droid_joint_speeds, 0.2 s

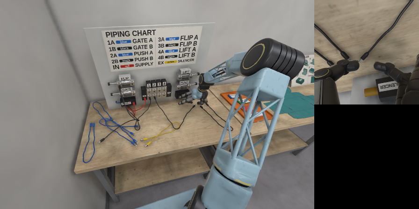R joints 50 40 29 96 -21 33 -81, 751 -351 51, 29 -3 -96, 36 93 8, 34, tips 0 -30 158, 30 125 157, 0 28 160, -30 125 157. Torso joints 468. Base. Head -16 40. Camera 23 180 750, 74 -21 -64, -28 -96 0

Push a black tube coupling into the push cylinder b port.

[0.00, 0.03, 0.00, -0.02, 0.03, 0.06, 0.02, 0.78, 0.000, 0.000, 0.000, 0.000, 0.000, 0.000, 0.000, 0.000, 0.000, 0.000, 0.000, 0.000, 0.000, 0.000, 0.000, 0.00, 0.00, 0.00]
